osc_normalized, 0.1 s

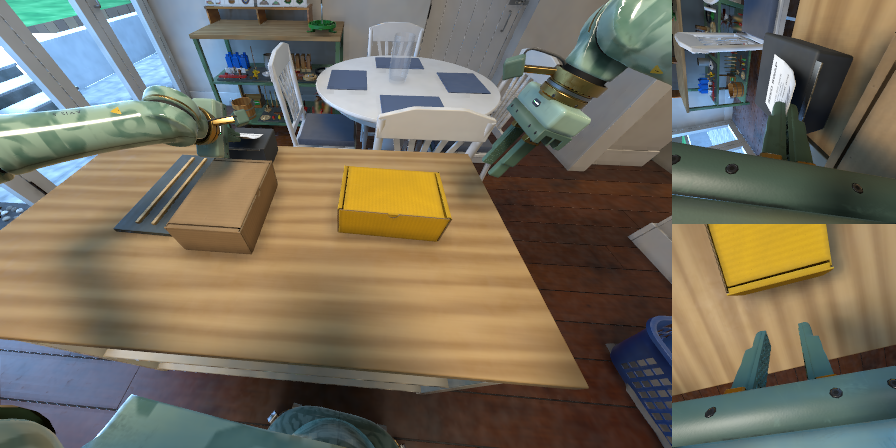R 615 -213 164, -2 25 -97, 100 6 0, 30. L 684 367 119, 79 9 -60, -60 -7 -80, 0. Base. Camera 209 15 419, 62 12 -77, 19 -98 0

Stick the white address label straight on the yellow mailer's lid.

[0.000, 0.000, 0.000, 0.000, 0.000, 0.000, 0.45, -0.036, -0.004, 0.076, 0.007, -0.078, 0.000, 1.00, 0.000, 0.000, 0.000]
